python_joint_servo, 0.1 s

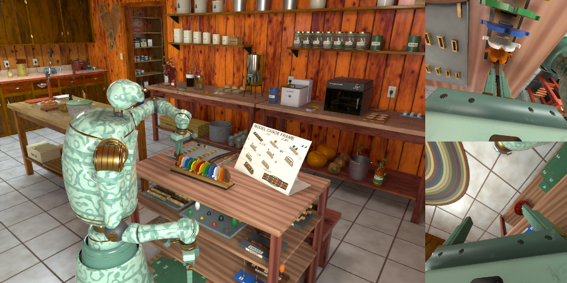R joints 6 -2 11 106 136 124 125, 372 -295 617, 0 0 -100, 0 100 0, 110. L joints 114 66 -102 130 -125 121 -23, 370 302 921, -15 15 -98, -71 -70 0, 5. Torso joints 241. Base. Camera 307 -1350 1569, 15 93 -34, 99 -15 0
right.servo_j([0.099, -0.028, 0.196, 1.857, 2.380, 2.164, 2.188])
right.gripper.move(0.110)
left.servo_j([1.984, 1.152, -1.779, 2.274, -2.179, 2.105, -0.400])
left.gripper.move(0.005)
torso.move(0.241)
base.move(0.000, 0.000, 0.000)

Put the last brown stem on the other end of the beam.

left.servo_j([1.968, 1.150, -1.782, 2.267, -2.183, 2.095, -0.388])
left.gripper.move(0.000)
